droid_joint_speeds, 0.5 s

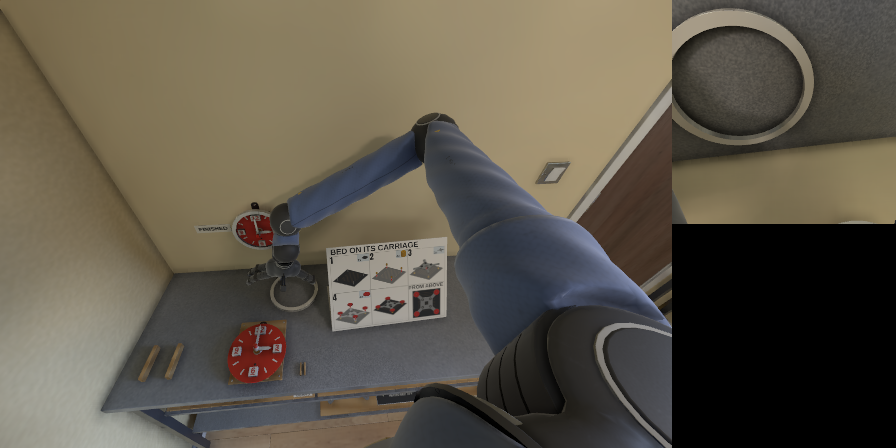R joints 92 38 -118 116 -56 -30 98, 729 -153 96, 37 5 -93, 40 89 21, 152, tips 0 -115 161, 15 113 163, -15 113 163. Torso joints 791. Base. Camera 131 -49 838, 67 -38 -64, -49 -87 0

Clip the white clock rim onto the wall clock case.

[-0.03, -0.11, -0.02, -0.47, -0.21, 0.80, -0.22, 0.00, 0.000, 0.000, 0.000, 0.000, 0.000, 0.000, 0.000, 0.000, 0.000, 0.001, 0.000, 0.000, 0.000]
